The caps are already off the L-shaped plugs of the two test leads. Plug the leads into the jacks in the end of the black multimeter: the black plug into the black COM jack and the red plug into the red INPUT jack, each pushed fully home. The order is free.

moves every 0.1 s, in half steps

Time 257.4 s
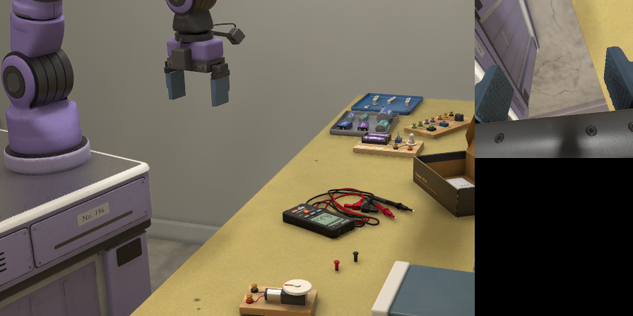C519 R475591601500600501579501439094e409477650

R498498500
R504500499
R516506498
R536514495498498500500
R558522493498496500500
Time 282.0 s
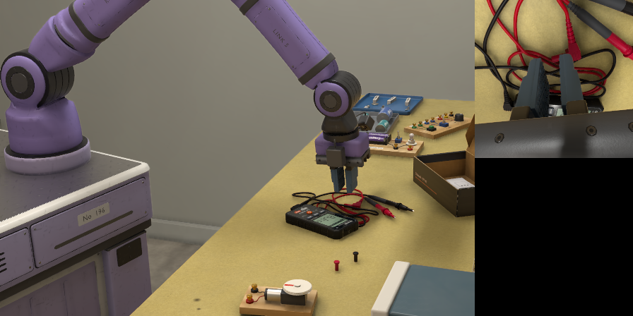C519 R546644615507599509590497457015e470520636

R533510507507486505500
R515504504
R502500500502498500500
hold
hold
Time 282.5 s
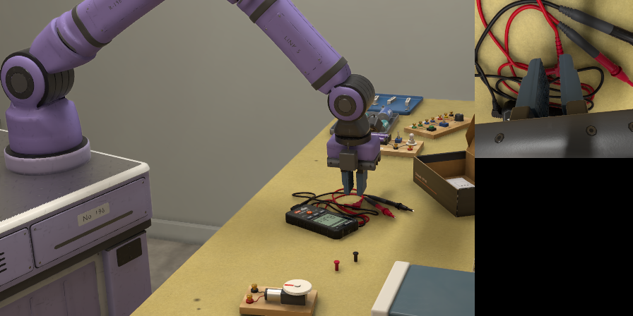C519 R549645615505599511592500461015e473525634

R501500504505500495500
R505502507511502490500
R510506511516502485500
R512508514519500481500
R508510511518500483500
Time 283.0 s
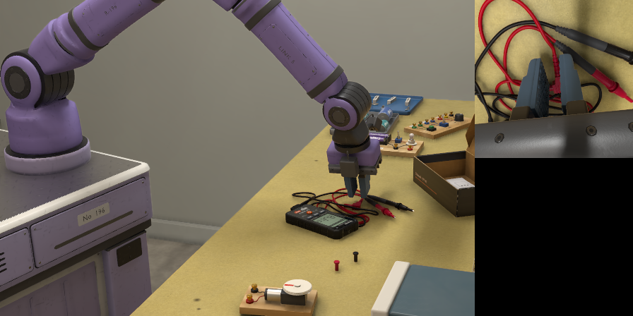C519 R551647618516596523591495460015e470526626

R505512507512502488500
R503514504
R498514500
R498508500
R498504500
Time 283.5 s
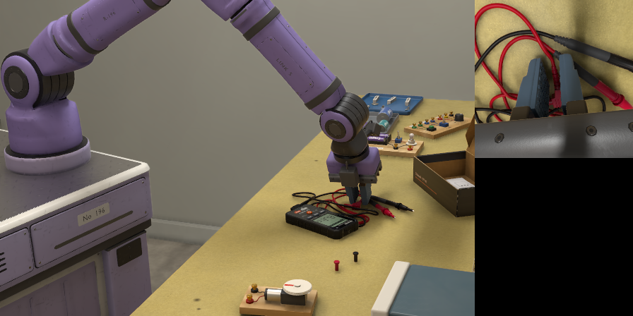C519 R552651619520594527591493458015e470529621

hold
hold
hold
R498500500500500500485
hold
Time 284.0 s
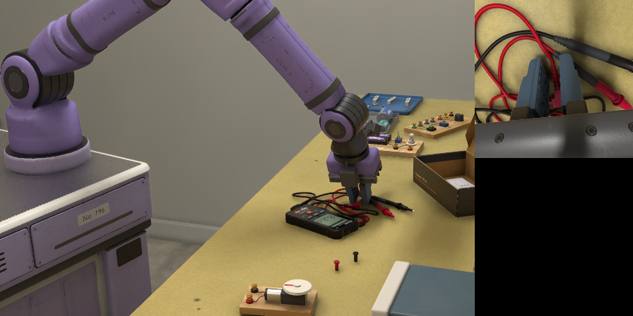C519 R552651619520594527591493458008e470529620

hold
hold
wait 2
R496484501
R496466501
R498456498
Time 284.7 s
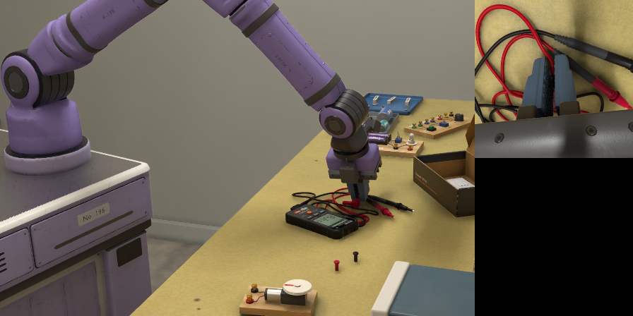C519 R552647619520594527591493458007e469527621

R498460500
R498474500
hold
hold
hold
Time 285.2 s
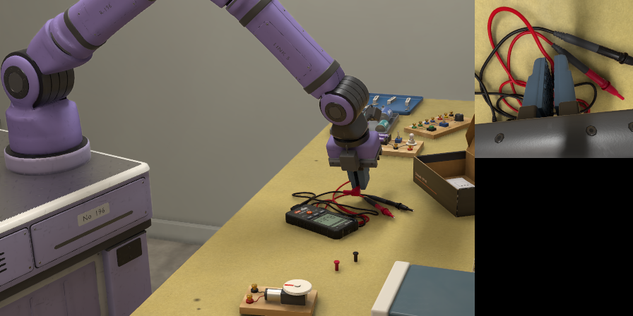C519 R552642619520594527591493459006e467524622

R494494499500508500500
R490492498500520500500
R481490497502538498500
R477488493502554498500e488466528
R470486490502566498500e488462540
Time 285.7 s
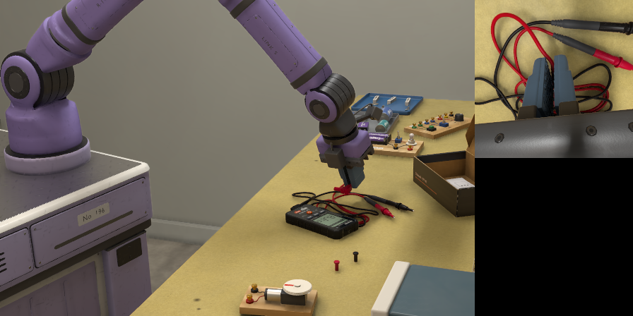C519 R549641618528594520573493431006e465519626

R468486491502574498500
R466486489502578498500
R466488489502578498500
R464488489502578498500
R464490489502578498500
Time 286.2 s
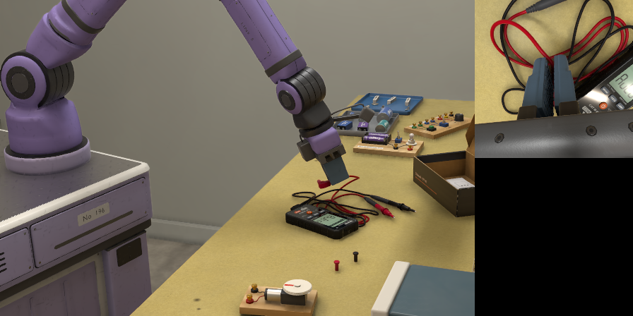C519 R540638615536593497508494400006e463510640

R462490489502580498500
R464492489502578498500
R462494489502576498500
R460496492500578498500
R460498492500578498500
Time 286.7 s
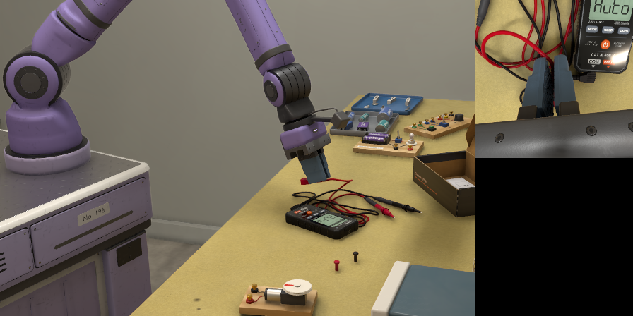C519 R530637612527593474439496421006e468509667

R462498491500578498500
R460498492498580498500
R459500494498578498500e540586632
R459502494498578498500e537594612
R456504492498580500500
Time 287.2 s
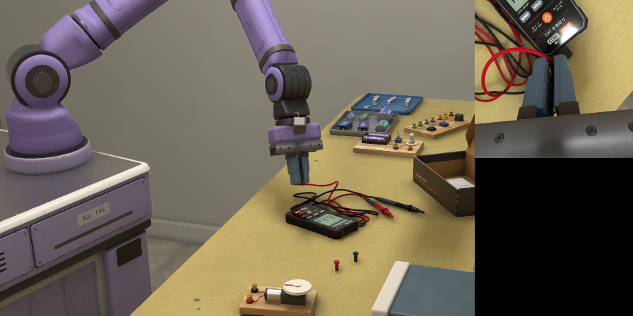C519 R519638609504592461402497483006e477528700

R457504494498578500500
R457506494498578498500
R457506494498578498500
R457508496498578500500
R463512495498570500500
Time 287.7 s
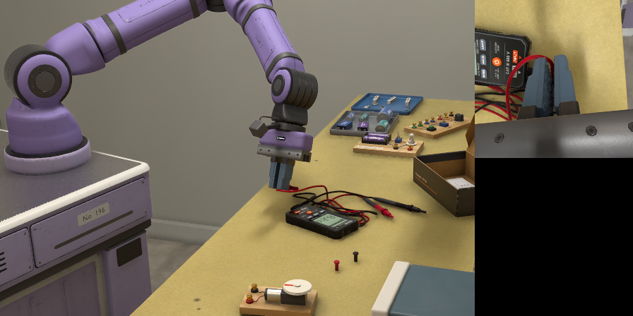C519 R509640608477591467415497552006e484549712

R471516494498560500500e521554493
R481516495500540500500e517540489
R489518496500524500500
R495514495500512500500
R499508496
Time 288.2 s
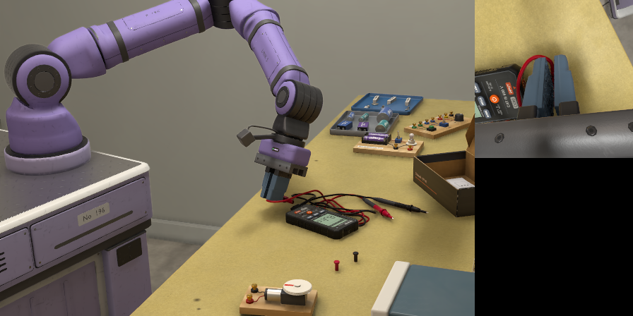C519 R506645606468591474433497574006e488559710

hold
hold
hold
R493500491500500498500
R489502483
R489502479500502498500
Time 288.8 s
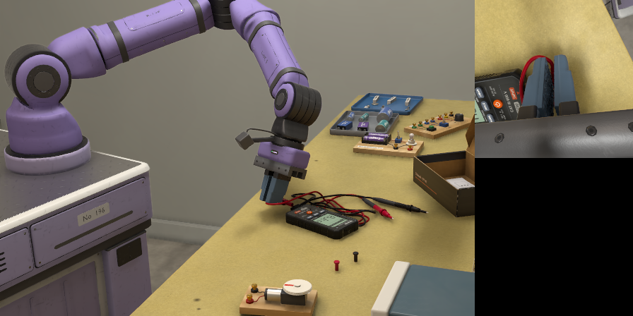C519 R505645604469591474433498574006e489559708

R489502479
R489506483
R495510493
R498510498
R498508498
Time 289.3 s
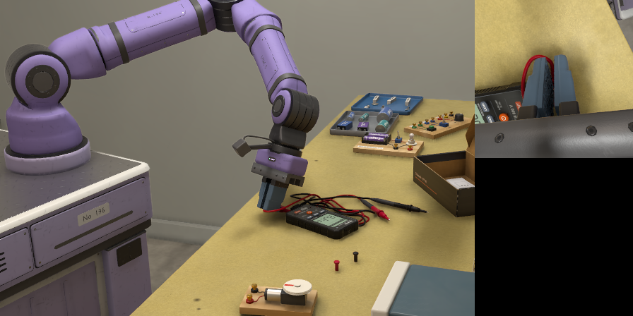C519 R504648601469591474433498575006e490560705

hold
hold
R498498500
hold
hold
